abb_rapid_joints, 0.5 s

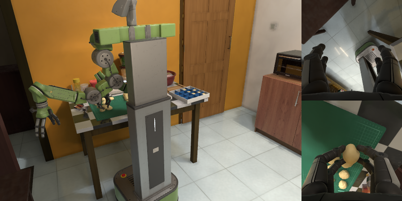R joints -51 8 21 87 115 154 64, 351 139 68, 0 1 -100, -20 98 1, 24, tips 19 -21 146, 18 19 146, -18 20 146, -18 -20 146. L joints 87 -20 74 62 67 -157 114, 103 589 137, 0 0 -100, 69 -72 0, 126, tips 18 74 147, 18 -74 147, -18 -74 147, -18 74 147. Torso joints 690. Base. Camera -1162 665 754, 77 -50 -39, -56 -83 -4
T_ROB_R: MoveAbsJ [-50.9,8.4,20.6,86.6,115.2,154.0,64.3], vmax, fine, tool0;
T_ROB_R: g_MoveTo 24.1;
T_ROB_R: Set_thumb [18.6,-20.7,146.0];
T_ROB_R: Set_index [18.4,19.3,146.3];
T_ROB_R: Set_middle [-18.4,19.9,146.5];
T_ROB_R: Set_ring [-18.4,-19.7,146.3];
T_ROB_L: MoveAbsJ [86.7,-20.1,73.9,62.2,67.4,-156.5,114.5], vmax, fine, tool0;
T_ROB_L: g_MoveTo 126.1;
T_ROB_L: Set_thumb [18.4,74.0,146.6];
T_ROB_L: Set_index [18.4,-74.1,146.5];
T_ROB_L: Set_middle [-18.4,-74.1,146.5];
T_ROB_L: Set_ring [-18.4,74.1,146.5];
Set_torso [689.9];
Set_base [0.0,0.0,0.0];

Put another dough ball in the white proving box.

T_ROB_R: MoveAbsJ [-33.5,-15.5,49.5,84.3,105.5,164.5,39.2], vmax, fine, tool0;
T_ROB_R: g_MoveTo 22.0;
T_ROB_R: Set_thumb [18.6,-19.5,146.1];
T_ROB_R: Set_index [18.4,17.9,146.3];
T_ROB_R: Set_middle [-18.4,17.8,146.3];
T_ROB_R: Set_ring [-18.4,-17.2,146.0];
T_ROB_L: MoveAbsJ [86.7,-19.9,73.8,62.2,67.3,-156.5,114.4], vmax, fine, tool0;
